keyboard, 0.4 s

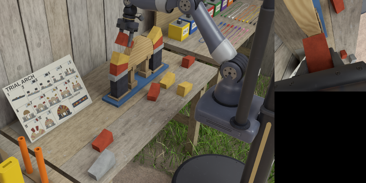R -61 864 1624, -17 96 -24, 81 0 -59, 50. Base. Camera 1197, 0 59 81, 100 -1 0

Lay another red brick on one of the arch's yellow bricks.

> a7 f15 s3 x9
